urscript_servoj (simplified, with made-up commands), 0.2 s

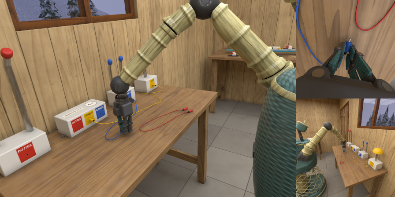R joints 140 -1 21 96 -17 -46 138, 761 -24 35, 1 0 -100, -95 32 0, 13. Torso joints 465. Base. Camera 228 679 548, 45 -81 -38, -89 -46 -8
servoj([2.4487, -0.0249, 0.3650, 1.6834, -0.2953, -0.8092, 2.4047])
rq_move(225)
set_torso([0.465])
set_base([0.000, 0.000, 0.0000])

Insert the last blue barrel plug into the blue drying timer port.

servoj([2.4447, 0.0182, 0.3884, 1.6393, -0.3400, -0.8713, 2.2660])
rq_move(254)
set_base([0.000, 0.000, 0.0001])
